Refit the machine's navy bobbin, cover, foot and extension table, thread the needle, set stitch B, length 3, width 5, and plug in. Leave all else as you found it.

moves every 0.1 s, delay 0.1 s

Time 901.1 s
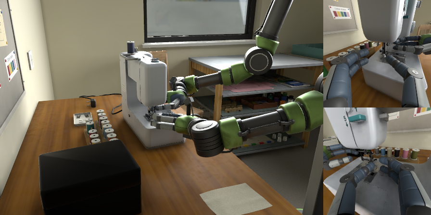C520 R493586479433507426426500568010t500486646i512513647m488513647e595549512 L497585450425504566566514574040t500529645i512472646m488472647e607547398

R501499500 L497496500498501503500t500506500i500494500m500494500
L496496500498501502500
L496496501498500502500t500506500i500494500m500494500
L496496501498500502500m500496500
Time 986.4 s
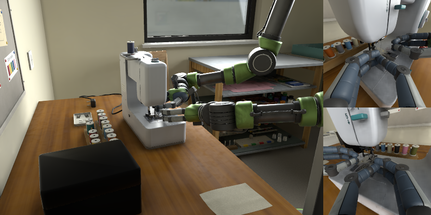C520 R496586481433516427426500567000t500498643i512502645m488502645e599549511 L501587461414522546549511587000t500504644i512497646m488498646e622550400

hold
R500499501
R500499502
R500499503500499501500
R500499502
R500499502
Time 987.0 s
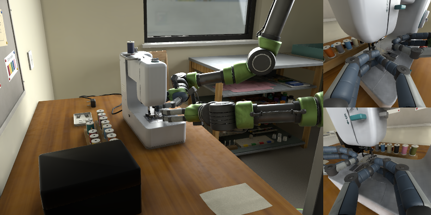C520 R496586481434516427426500567000t500498643i512502645m488502645e598549511 L501587461414522546549511587000t500504644i512497646m488498646e622550400

hold
hold
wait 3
R500500501
R500500502500500499500
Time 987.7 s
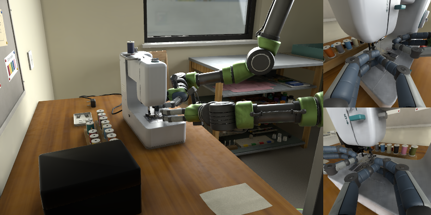C520 R495586482434515427426500567000t500498643i512502645m488502645e597549512 L501587461414522546549511587000t500504644i512497646m488498646e622550400

hold
R500499502
hold
hold
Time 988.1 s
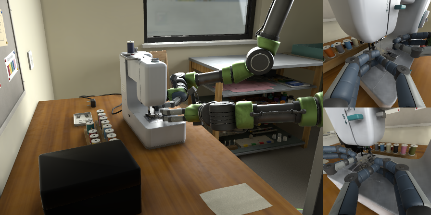C520 R495587483434516427426500567000t500498643i512502645m488502645e597549512 L501587461414522546549511587000t500504644i512497646m488498646e622550400

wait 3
R500499501500501500500
hold
R500499502500501501500 Lm500506498
hold
hold
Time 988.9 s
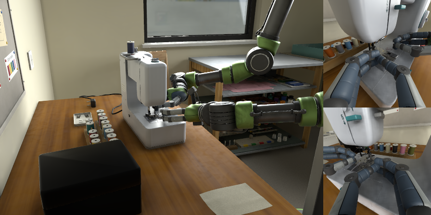C520 R495586483434516427426500567000t500498643i512502645m488502645e597549512 L501587461414522546549511587000t500504644i512497646m488498646e622550400

hold
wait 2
R500499496 L499499497499499500500
R500499493500499500500 L498498495499497500500
R499499493 L496498495499496500500
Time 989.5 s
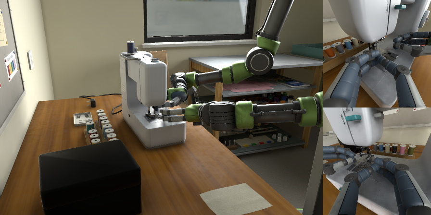C520 R495586483433515427426500568000t500498643i512502645m488502645e597549512 L501587461414522546549511587000t500504644i512497646m488498646e622550400

R498499496 L496499496
R498499499501500499500 L496500498
R498499500 L495500498
R498499499 L495500498499502499500m500505497
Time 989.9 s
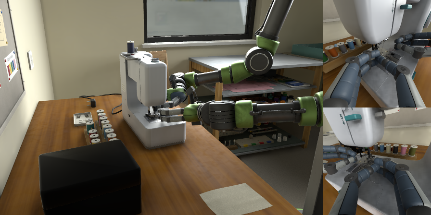C520 R494586482434516427426500567000t500498643i512502645m488502645e596549512 L500586460412522543546512588000t500504644i512497646m488498646e622550400

R499499498 L496499497498506499500
R499499497 L496499497497509498500
R500499497 L496499496498510498500
R499499496501500499500 L497499496
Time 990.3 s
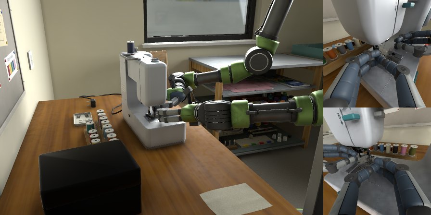C520 R493586482434517427426500567000t500498643i512502645m488502645e596549512 L498587459415524546550512586000t500504644i512497646m488498645e619550400

L497499497500505500500
R499499496 L498499497501502501500t500497499i500502499m500503499
R499499497 L498499498502501501500
R499499497 L498499498503500501500
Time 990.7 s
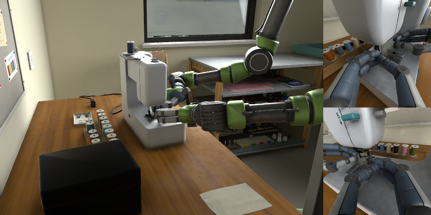C520 R493586481434518427426500567000t500498643i512502645m488502645e596549512 L497587458418525552556513582000t500505644i512497646m488498645e616549400

R499499497501500500500 L498499498503499501500
R499499497 L498499498503499502500
R499499497501500499500 L498499498503499502500
hold
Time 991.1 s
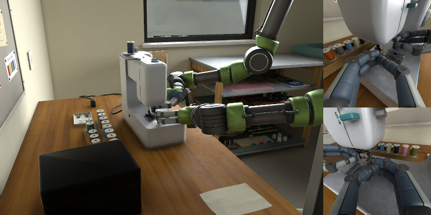C520 R492586480434519427426500567000t500498643i512502645m488502645e595549512 L497587458418523552555511583000t500505644i512497646m488498646e615549400

hold
R500499498
R499499497
R499499497501500500500
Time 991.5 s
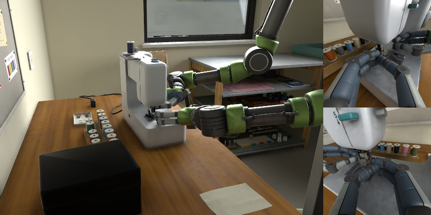C520 R492586479434519427426500567000t500498643i512502645m488502645e595549512 L497587457417521552555510583000t500505644i512497646m488498646e615549400

hold
hold
hold
hold
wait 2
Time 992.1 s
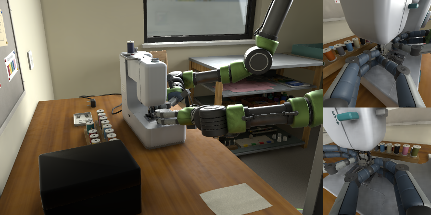C520 R491586478434520427426500567000t500498643i512502645m488502645e595548511 L497587457417521552555510583000t500505644i512497646m488498646e615549400

R499499500500499499500
R497499499501499499500
R495498498502498498500
R495499498
R495498497
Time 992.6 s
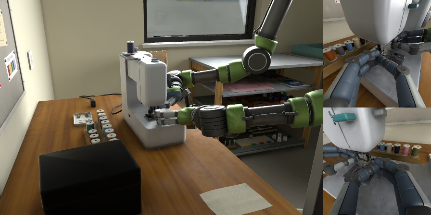C520 R490586478435522427425500566000t500498643i512502645m488502645e594548512 L497587457417521552555510583000t500505644i512497646m488498646e615549400

R495499497
R495498497
R496499497
R497499498
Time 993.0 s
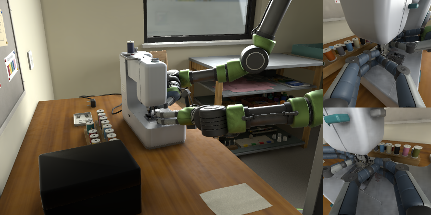C520 R488586477436523427425500566000t500498643i512502645m488502645e591548512 L497587457417521552555510583000t500505644i512497646m488498646e615549400

hold
hold
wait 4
R500499499501501500500
R499499498501502499500
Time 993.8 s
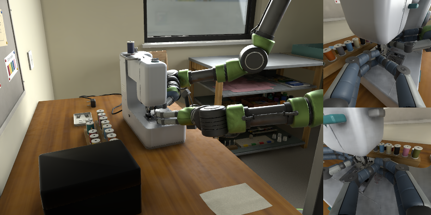C520 R487586477436523427425500566000t500498643i512502645m488502645e590547512 L497587457417521552555510583000t500505644i512497646m488498646e615549400

R499499497
R498499496500503499500
R498499496500503500500
R498499496500503500500
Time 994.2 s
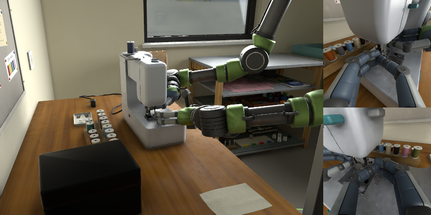C520 R487586477435524428426500567000t500498643i512502645m488502645e591547511 L497587457417521552555510583000t500505644i512497646m488498646e615549400

hold
hold
R501499499500501500500
hold
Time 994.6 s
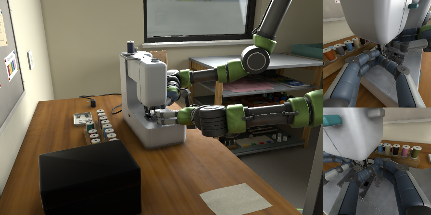C520 R486586476433524430428500569000t500498643i512502645m488502645e592548511 L497587457417521552555510583000t500505644i512497646m488498646e615549400

hold
hold
hold
R500500499
R499500498501501500500
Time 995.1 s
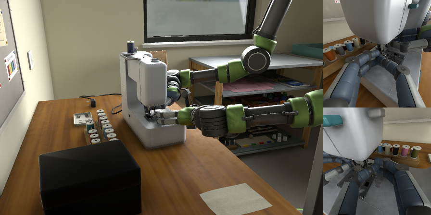C520 R486586475433524430428501570000t500498643i512502645m488502645e592548511 L497587457417521552555510583000t500505644i512497646m488498646e615549400

R498500498
R497499497501502500500
R497499497
R497499497
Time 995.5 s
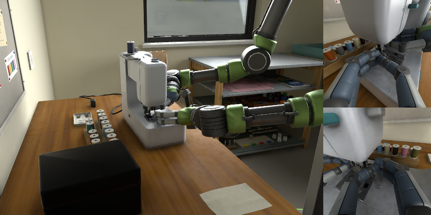C520 R485586475432525431429500570000t500498643i512502645m488502645e592548511 L497587457417521552555510583000t500505644i512497646m488498646e615549400

R498499498
R498499498
hold
R499499499
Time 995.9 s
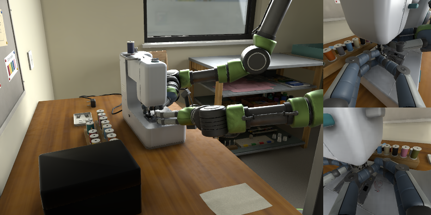C520 R484586474431525432429500571000t500498643i512502645m488502645e592548510 L497587457417521552555510583000t500505644i512497646m488498646e615549400

R500499500
hold
hold
hold
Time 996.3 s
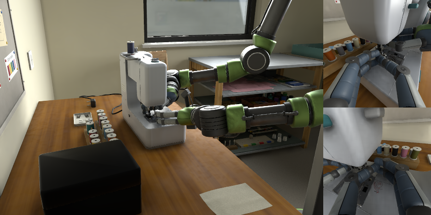C520 R484586474431525432430500571000t500498643i512502645m488502645e591548510 L497587457417521552555510583000t500505644i512497646m488498646e615549400

R501499500
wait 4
R501499500500499500500
hold
hold
R501499501500499501500
R502499502
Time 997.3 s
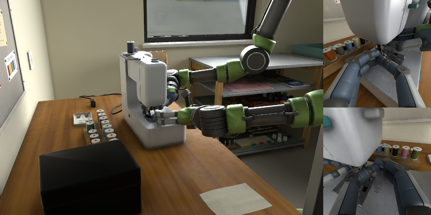C520 R484586474432525431429500570000t500498642i512502645m488502645e591547511 L497587457417521552555510583000t500505644i512497646m488498646e615549400

R504499503500499500500
R505499504
R506499504
R506499504
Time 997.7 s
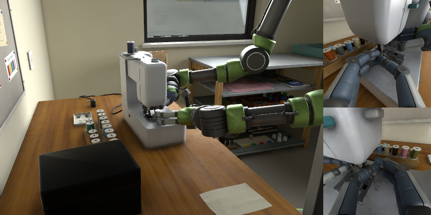C520 R485586475432525430428500570000t500498642i512502645m488502645e591548511 L497587457417521552555510583000t500505644i512497646m488498646e615549400

R506499503
R506499503
R506499503
R506499504
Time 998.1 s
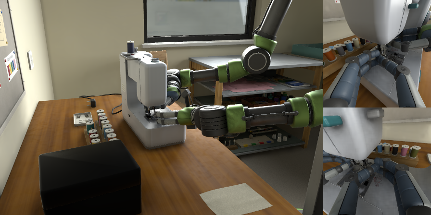C520 R486586476433525430428500570000t500498642i512502645m488502645e593548511 L497587457417521552555510583000t500505644i512497646m488498646e615549400

R506499504
R507499503
R507499503
hold
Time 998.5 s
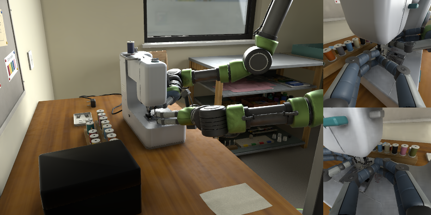C520 R488586477433525430428500570000t500498642i512502645m488502645e594548511 L497587457417521552555510583000t500505644i512497646m488498646e615549400

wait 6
R501499499500500501500t500513493i500490495m500489494
Rt500504498i500497499m500496498
R501499500499500501500t500491502i500508501m500508501
R501500501499500501500t500491503i500508502
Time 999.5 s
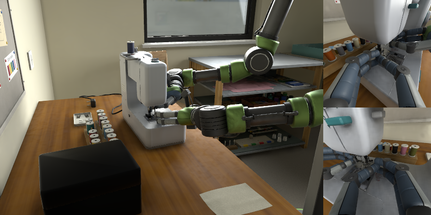C520 R489586478432524430428500570000t500498643i512503645m488502645e595549511 L497587457417521552555510583000t500505644i512497646m488498646e615549400

R501500501499500501500t500487502i500512501m500512501
R501500501499500501500
R503499502498500502500
R504499503497499503500
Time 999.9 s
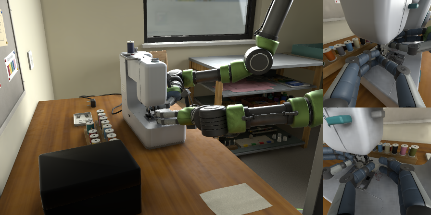C520 R489586478432523430428500570011t500485645i512513646m488513646e595549511 L497587457417521552555510583000t500505644i512497646m488498646e615549400

R505500504496499504500 L500498499
R505500504495498505500 L501498499500500501500
R505500503495498505500t500504499i500498499m500497499 L501498498
R506500501495498504500t500502500i500498500m500499500
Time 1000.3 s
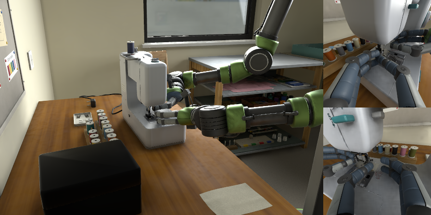C520 R490586479432518429428500569015t500483645i512516646m488515646e595548511 L497587457417521552555510583000t500505644i512497646m488498646e615549400

R507500500496499504500t500504498i500497499m500497499 L501499497t500497499m500503499
R507499499496499503500t500500501i500499501m500499501 L502499497t500498499i500501499m500502499
R508499499496499504500t500502500i500499500m500498500 L503499497
R507500499496499503500t500508497i500495498m500494498 L504499497
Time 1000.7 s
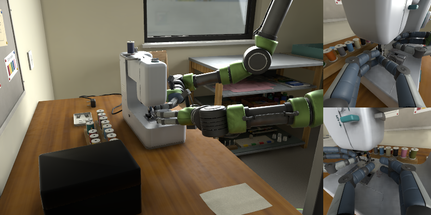C520 R492586479433511427426500568010t500486644i512514646m488513646e594548512 L497587457417521552555510583000t500505645i512497646m488498646e615549400

Rt500500501i500500501m500501500 L503499497
Rt500497501i500501501m500502501 L503499497i500502500m500503499
R502499500500500501500 L503499497t500497499m500504499
L503500497t500496498i500503499
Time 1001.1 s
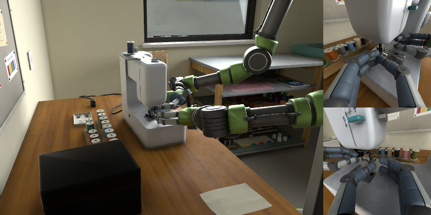C520 R493586479433507426426500567005t500489644i512512646m488511646e594548512 L497586456417521552555510583000t500505644i512496646m488498646e616549400

L503500497t500495498i500504498m500505498
L502499497t500494498i500504498
L502499497t500497499i500502499m500503499
L502499497t500498500i500501500m500502499
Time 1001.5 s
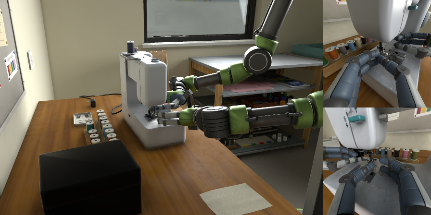C520 R493586479433507426426500567010t500485645i512513646m488513647e595548512 L498587455417521552555510583000t500505644i512497646m488498646e617550399

Lt500498499
Lm500503499
Li500502499
L501499499
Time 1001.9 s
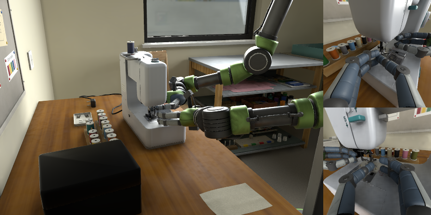C520 R493586479433507426426500567011t500485645i512513646m488513647e595548512 L498586454417521552555510583000t500505645i512496646m488498647e617550399

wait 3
R503498499501503498500
R505498499503506496500
R507498498505509494500
R508498498506510494500
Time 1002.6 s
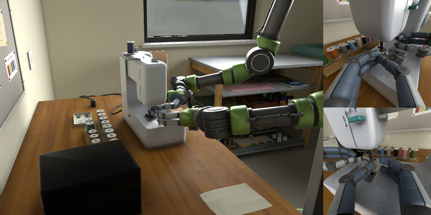C520 R494586479431510429428500570011t500485645i512513646m488513647e597549511 L498587454417521552555510583000t500505645i512496646m488498647e617550399

R508498498506510494500
R507498499506510494500
R507499499506510493500
R507499499505510494500
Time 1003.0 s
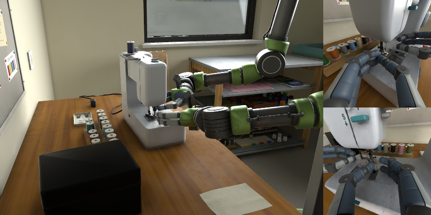C520 R496586479425519437436500577011t500485645i512513646m488513647e606551509 L498586454417521552555510583000t500505645i512496646m488498647e617550399

R505498499504508495500
hold
hold
R501499500
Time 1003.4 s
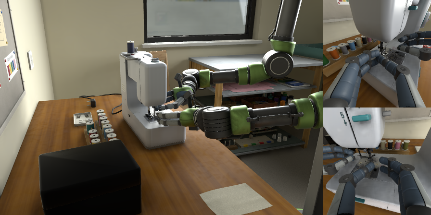C520 R497586479421526444443500582011t500485645i512513646m488513647e613551507 L498586454417521552555510583000t500505645i512496646m488498647e617550399

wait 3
L502499499
L502499498
hold
L502499498
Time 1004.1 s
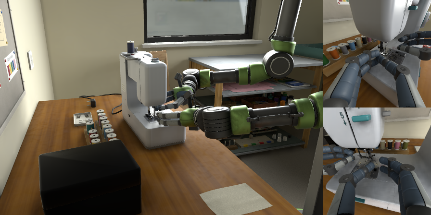C520 R497586479421526445443500582011t500485645i512513646m488513647e613551507 L498586454417521552555510583000t500505645i512496646m488498647e617550399

hold
hold
L501500499
hold
